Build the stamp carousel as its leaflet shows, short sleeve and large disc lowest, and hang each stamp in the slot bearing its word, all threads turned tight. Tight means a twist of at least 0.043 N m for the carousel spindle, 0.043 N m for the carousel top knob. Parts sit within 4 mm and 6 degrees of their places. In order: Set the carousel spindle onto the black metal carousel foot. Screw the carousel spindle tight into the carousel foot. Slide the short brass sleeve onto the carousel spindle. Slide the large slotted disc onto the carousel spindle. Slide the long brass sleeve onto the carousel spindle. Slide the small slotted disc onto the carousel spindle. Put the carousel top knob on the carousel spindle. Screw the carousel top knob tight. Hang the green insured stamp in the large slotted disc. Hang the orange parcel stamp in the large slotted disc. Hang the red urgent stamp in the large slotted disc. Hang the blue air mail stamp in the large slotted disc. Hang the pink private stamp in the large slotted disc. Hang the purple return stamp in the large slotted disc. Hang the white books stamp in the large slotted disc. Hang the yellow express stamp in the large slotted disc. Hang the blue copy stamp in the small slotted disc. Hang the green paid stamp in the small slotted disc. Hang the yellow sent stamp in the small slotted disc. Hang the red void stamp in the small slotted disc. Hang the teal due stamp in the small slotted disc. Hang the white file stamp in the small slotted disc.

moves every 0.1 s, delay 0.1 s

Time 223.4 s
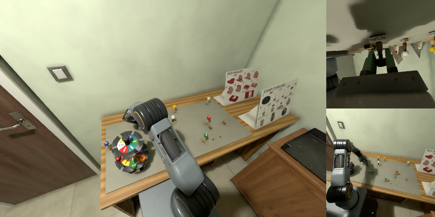C542 R487654371580560499502500600024e489569321

hold
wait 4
R500500500500500501520
hold
R500500500499500500500
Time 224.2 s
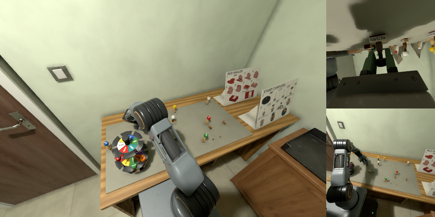C542 R487654370580561499502500600024e489569320

hold
hold
hold
hold
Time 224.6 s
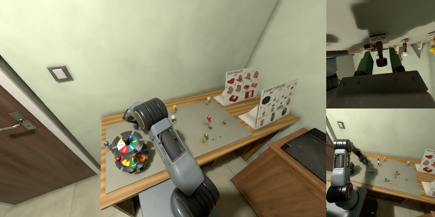C542 R487654370580561498502501600044e489569321

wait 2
R497498500
R494495500
R490492500
R487490500500500501494
